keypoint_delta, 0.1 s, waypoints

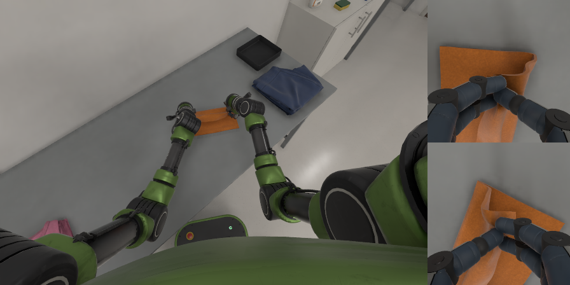R 84 814 571, -7 94 33, 64 29 -71, 0, tips 0 -4 141, 12 5 144, -12 6 144. L -124 812 524, -6 94 33, -23 -34 91, 0, tips 0 3 140, 12 -1 142, -12 -7 145. Base. Camera 883, 0 90 44, 100 0 0

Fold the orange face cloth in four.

R502513490498496505498497506t500518489i500485492m500484492 L502513490498496505498497506t500485491i500511494m500517491 B500500500
